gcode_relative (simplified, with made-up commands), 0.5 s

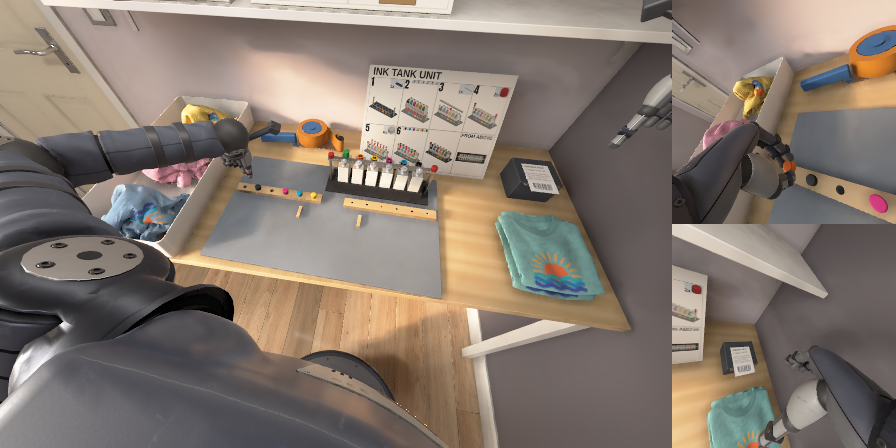R 700 -259 343, 0 0 -100, 89 -46 0, 96, tips 15 -12 123, 21 106 124, 4 106 125, -13 107 122, -28 104 102. L 481 516 87, 0 0 -100, -53 -85 0, 10, tips 15 -34 124, 24 -59 126, 6 -58 125, -10 -40 59, -21 -40 54. Base. Head 27 56. Camera 113 33 620, 50 25 -83, 46 -89 0

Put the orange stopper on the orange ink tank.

T2 G91 G1 X69.1 Y-103.4 Z51.1 A0.1 B0.0 C-15.2 S0.0
T2 M100 (thumb) -0.3 -2.5 -0.5
T2 M100 (index) -0.3 1.4 0.1
T2 M100 (middle) 0.2 1.3 -0.8
T2 M100 (ring) 0.1 -1.4 -1.7
T2 M100 (little) -0.6 -1.3 -2.3
